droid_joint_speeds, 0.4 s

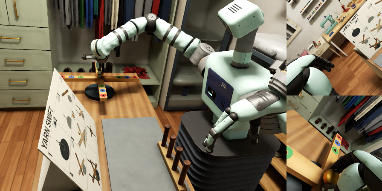R joints 114 62 -119 80 130 -112 172, 555 -384 117, -1 1 -100, -21 -98 0, 28, tips 12 19 104, 18 59 105, 4 59 105. L joints 71 126 -33 107 144 -92 44, 381 432 370, 0 0 -100, -100 0 0, 81, tips 13 10 103, 18 -89 104, 3 -90 105. Torso joints 220. Base. Camera 647 684 626, -27 -83 -50, -96 24 13

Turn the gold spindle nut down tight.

[0.00, 0.00, 0.00, 0.00, 0.00, 0.00, 0.00, 0.55, -0.002, -0.013, 0.000, 0.000, 0.011, 0.000, -0.001, 0.014, 0.000, 0.00, 0.00, 0.00, 0.00, 0.00, 0.00, 0.00, 0.00, 0.000, 0.000, 0.000, 0.000, 0.000, 0.000, 0.000, 0.000, 0.000, 0.000, 0.000, 0.000, 0.000]
